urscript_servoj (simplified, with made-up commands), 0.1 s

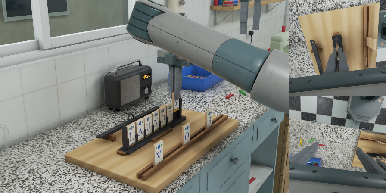R joints -10 130 30 108 -48 91 -148, 451 -401 338, 0 0 -100, 0 100 0, 128. L joints 109 5 -103 85 -70 81 -14, 593 -74 128, 0 0 -100, -100 0 0, 6. Torso joints 667. Base. Camera -55 1019 531, 56 -77 -30, -82 -58 -2
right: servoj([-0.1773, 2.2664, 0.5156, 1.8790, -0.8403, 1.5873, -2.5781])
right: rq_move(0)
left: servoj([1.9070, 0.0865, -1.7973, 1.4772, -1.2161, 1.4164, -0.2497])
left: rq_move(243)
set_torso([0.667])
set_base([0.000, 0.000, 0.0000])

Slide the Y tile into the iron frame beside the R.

right: servoj([-0.1782, 2.2666, 0.5155, 1.8789, -0.8406, 1.5865, -2.5782])
left: servoj([1.8766, 0.0851, -1.8209, 1.4893, -1.2443, 1.3824, -0.2401])
left: rq_move(255)
set_base([0.000, 0.000, -0.0005])
